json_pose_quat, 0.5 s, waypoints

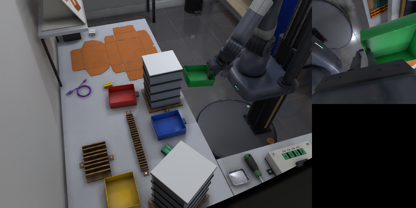R 323 52 99, 15 -31 -94, 99 -2 16, 20. Base. Camera 828 901 969, -16 -64 -76, -97 25 -1
{"arm": {"position": [0.323, 0.052, 0.099], "rotation": [0.165, 0.712, 0.680, -0.053], "gripper": 0.020}, "base": [0.000, 0.000, 0.000]}

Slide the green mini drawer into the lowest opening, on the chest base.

{"arm": {"position": [0.345, 0.054, 0.030], "rotation": [0.152, 0.714, 0.680, -0.068], "gripper": 0.000}}
